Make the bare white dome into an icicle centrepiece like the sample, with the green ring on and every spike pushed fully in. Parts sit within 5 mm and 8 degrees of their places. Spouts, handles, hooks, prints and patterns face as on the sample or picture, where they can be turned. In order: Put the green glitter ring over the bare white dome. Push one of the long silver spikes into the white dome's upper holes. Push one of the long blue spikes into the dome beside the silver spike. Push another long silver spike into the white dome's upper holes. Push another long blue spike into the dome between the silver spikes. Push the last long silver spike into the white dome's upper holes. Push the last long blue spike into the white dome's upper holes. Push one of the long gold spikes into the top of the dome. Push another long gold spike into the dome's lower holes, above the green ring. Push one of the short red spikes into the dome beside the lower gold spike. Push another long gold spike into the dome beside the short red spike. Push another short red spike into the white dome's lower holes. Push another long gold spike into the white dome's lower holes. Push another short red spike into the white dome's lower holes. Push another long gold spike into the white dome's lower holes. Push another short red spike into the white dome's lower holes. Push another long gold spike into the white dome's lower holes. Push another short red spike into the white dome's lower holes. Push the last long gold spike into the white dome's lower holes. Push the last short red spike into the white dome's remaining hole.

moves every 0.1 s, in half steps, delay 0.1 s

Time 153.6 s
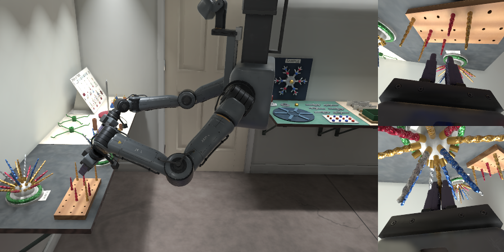C523 R382675614444569454564501423009e500628645 L388676530449582527465509407023e486635480

L479548462481488471500
L485556469481490471500
L489556478485492477500
L495554487488496482500
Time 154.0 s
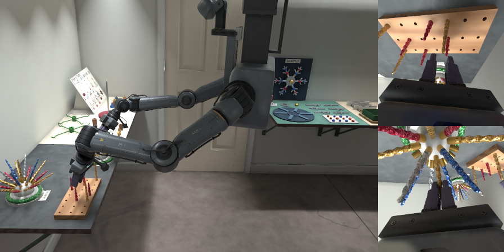C523 R382675614444569454564501423009e500628645 L383687523466593512473502404023e475628492

L500546492493498487500
L501534496497498495500
L501518496
hold
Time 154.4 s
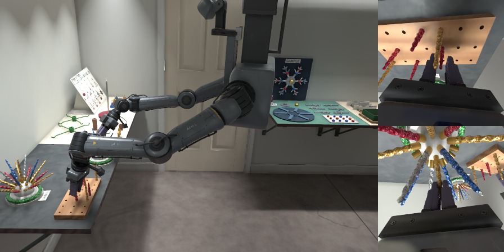C523 R382675614444569454564501423009e500628645 L383695521473596507475500403023e473628497

hold
hold
hold
L502500500
hold
hold
L502500500500500500477
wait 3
